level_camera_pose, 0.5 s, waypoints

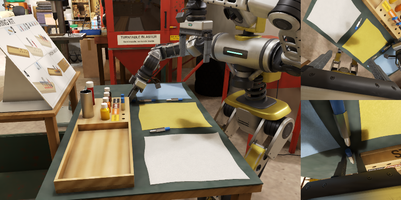R -108 436 1092, -53 85 -5, 10 0 -100, 27. L 151 178 851, 0 100 0, -55 0 83, 110. Base. Camera 453, 0 37 93, 100 1 0
R473609523447585495510500400027 L538544463500600500445500583110 B500500500

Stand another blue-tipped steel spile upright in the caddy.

R474607523447585495510500400000
